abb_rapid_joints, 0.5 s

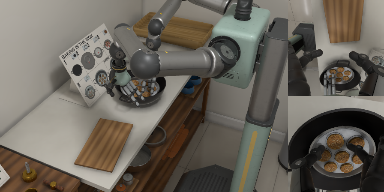R joints 100 10 -111 104 -67 6 81, 451 13 85, -1 4 -100, -20 98 4, 50, tips 0 -35 145, 23 96 135, 0 33 147, -23 96 135. L joints 124 61 -119 118 -84 14 -36, 452 339 204, 0 1 -100, 100 1 0, 57, tips 0 38 135, 23 -100 131, 0 -37 137, -23 -101 131. Torso joints 746. Base. Camera -202 1440 1150, 35 -72 -59, -89 -45 1
T_ROB_R: MoveAbsJ [100.5,9.8,-111.0,103.5,-66.5,5.9,81.3], vmax, fine, tool0;
T_ROB_R: g_MoveTo 50.5;
T_ROB_R: Set_thumb [0.0,-34.9,144.7];
T_ROB_R: Set_index [23.0,95.9,134.7];
T_ROB_R: Set_middle [0.0,33.3,146.7];
T_ROB_R: Set_ring [-23.0,96.0,134.7];
T_ROB_L: MoveAbsJ [124.3,61.3,-119.2,118.5,-84.0,14.2,-35.6], vmax, fine, tool0;
T_ROB_L: g_MoveTo 57.5;
T_ROB_L: Set_thumb [0.0,38.3,135.0];
T_ROB_L: Set_index [23.0,-100.0,131.5];
T_ROB_L: Set_middle [0.0,-36.8,136.7];
T_ROB_L: Set_ring [-23.0,-100.8,130.9];
Set_torso [746.5];
Set_base [0.0,0.0,0.0];

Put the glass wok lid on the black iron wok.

T_ROB_R: MoveAbsJ [107.2,19.0,-111.2,105.1,-68.1,9.0,75.4], vmax, fine, tool0;
T_ROB_R: g_MoveTo 51.3;
T_ROB_R: Set_thumb [0.0,-35.4,144.8];
T_ROB_R: Set_index [23.0,103.1,128.5];
T_ROB_R: Set_middle [0.0,33.0,146.8];
T_ROB_R: Set_ring [-23.0,103.1,128.5];
T_ROB_L: MoveAbsJ [124.1,61.2,-119.2,118.4,-83.9,14.1,-35.6], vmax, fine, tool0;
T_ROB_L: g_MoveTo 57.6;
T_ROB_L: Set_thumb [0.0,38.4,134.5];
T_ROB_L: Set_index [23.0,-103.5,128.0];
T_ROB_L: Set_middle [0.0,-37.0,136.2];
T_ROB_L: Set_ring [-23.0,-102.7,129.1];
Set_torso [747.3];
Set_base [0.1,-0.1,0.0];
